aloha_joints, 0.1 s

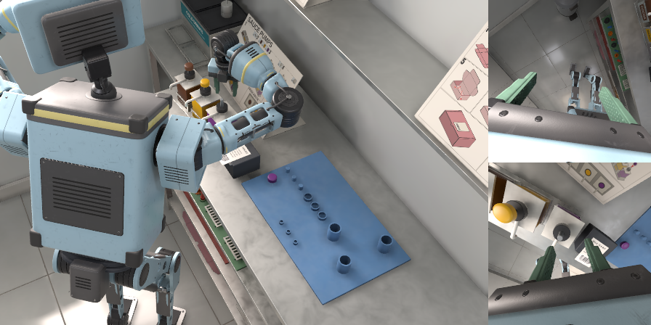R joints 117 52 -79 109 -86 101 59, 477 -257 242, 0 -1 -100, -3 -100 1, 52. L joints 137 53 -70 119 122 -115 75, 358 244 407, 0 0 -100, 0 -100 0, 110. Torso joints 418. Base. Camera -948 -633 1578, 64 14 -76, 22 -97 1
[2.392, 0.924, -1.215, 2.071, 2.130, -2.003, 1.316, 1.00, 2.034, 0.900, -1.383, 1.896, -1.499, 1.764, 1.029, 0.47, 0.418, 0.000, 0.000, 0.000]

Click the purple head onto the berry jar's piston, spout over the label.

[2.388, 0.924, -1.218, 2.072, 2.126, -2.000, 1.314, 1.00, 1.985, 1.053, -1.379, 2.016, -1.512, 1.736, 0.992, 0.47, 0.419, 0.000, 0.000, 0.000]
